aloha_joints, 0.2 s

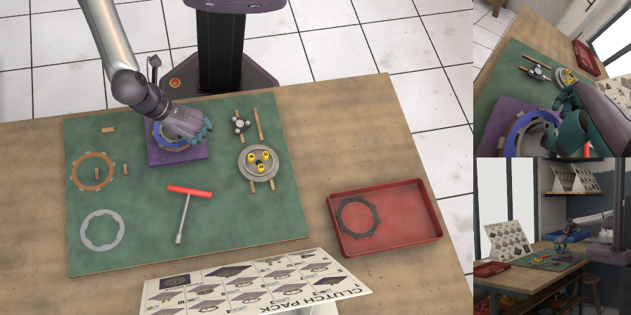R joints 71 84 78 96 -46 60 -73, 490 -70 880, 1 5 -100, 15 99 5, 12, tips 18 28 106, 18 65 108, 6 44 74, -10 41 66, -22 39 60. Torso joints 707. Base. Camera 1056 -9 1949, -42 4 -90, 0 100 4
[1.244, 1.469, 1.357, 1.670, -0.806, 1.050, -1.277, 0.12, 0.018, 0.028, 0.106, 0.018, 0.065, 0.108, 0.006, 0.044, 0.074, -0.010, 0.041, 0.066, -0.022, 0.039, 0.060, 0.707, 0.000, 0.000, 0.000]

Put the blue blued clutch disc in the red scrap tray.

[1.243, 1.471, 1.355, 1.670, -0.809, 1.047, -1.278, 0.11, 0.017, 0.031, 0.106, 0.018, 0.063, 0.108, 0.006, 0.044, 0.074, -0.010, 0.041, 0.067, -0.021, 0.039, 0.060, 0.707, 0.000, 0.000, 0.000]
